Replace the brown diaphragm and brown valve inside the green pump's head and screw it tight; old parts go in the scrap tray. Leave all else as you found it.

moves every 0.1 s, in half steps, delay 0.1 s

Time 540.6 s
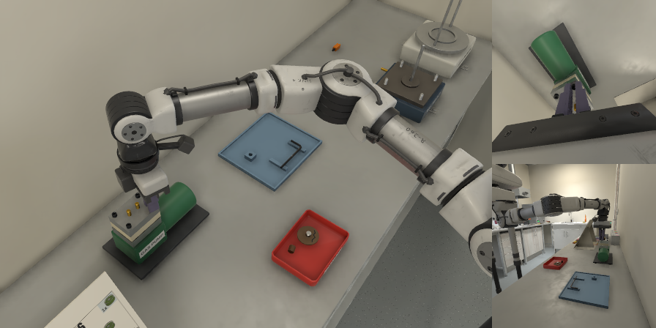C548 R457681385501600500557499418008e543628409

R497500500501500502510
R497500500501498502507
hold
R498500501498500501500
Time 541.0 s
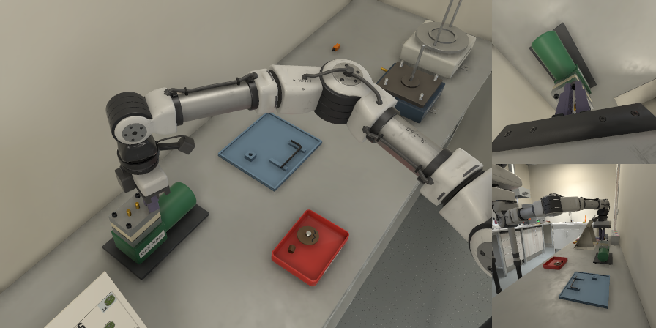C548 R457681385500600500557500418015e543627409

hold
hold
R502486499500490500500
R501462502500474500500
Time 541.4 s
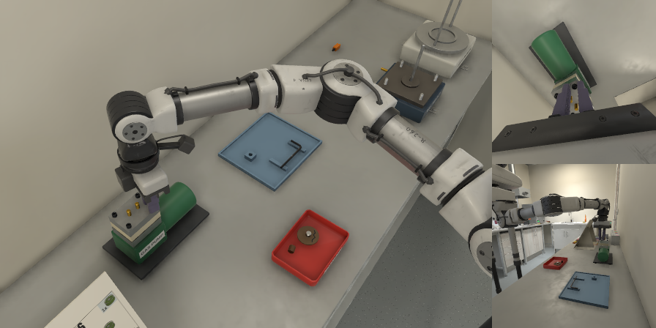C548 R457681385500600500557500418015e543628409

R514444512500448500500e511472504
R535446528500422500500e533474522
R560464549499404498500e559486542
R577484564497402500500e575502555
